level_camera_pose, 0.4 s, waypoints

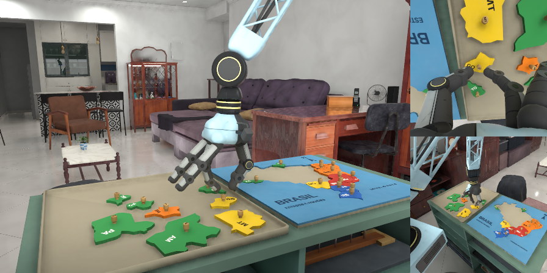R 46 266 768, -5 100 -3, -93 -5 -37, 21, tips 0 -23 176, 30 124 157, 0 21 178, -30 124 157. Base. Camera 326, 0 19 98, 100 1 0
R512566442495600497407495463021t500500500i500500500m500500500r500500500 B500500500

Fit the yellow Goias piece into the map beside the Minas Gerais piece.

R511572442495600497407494463022t500499500i500499500
